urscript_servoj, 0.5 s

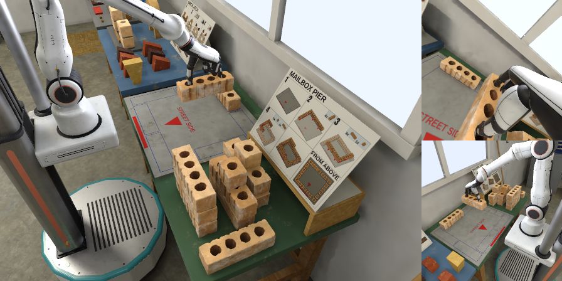R joints 3 2 123 -2 21 -10, 604 1 255, -1 -1 -100, 100 -1 -1, 81, tips 21 -2 176, 22 136 179, 9 64 89, -15 60 80, -31 59 72. Torso joints 498. Base. Camera 167 -1084 961, 29 68 -67, 92 -40 -1
servoj([0.0448, 0.0372, 2.1428, -0.0418, 0.3741, -0.1750])
rq_move(104)
set_thumb([0.021, -0.002, 0.176])
set_index([0.022, 0.136, 0.179])
set_middle([0.009, 0.064, 0.089])
set_ring([-0.015, 0.060, 0.080])
set_little([-0.031, 0.059, 0.072])
set_torso([0.498])
set_base([0.000, 0.000, 0.0000])

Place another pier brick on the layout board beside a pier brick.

servoj([-0.2063, 0.1500, 2.0401, -0.4840, 0.4015, 0.4246])
rq_move(132)
set_thumb([0.022, 0.027, 0.177])
set_index([0.022, 0.109, 0.180])
set_little([-0.030, 0.059, 0.073])
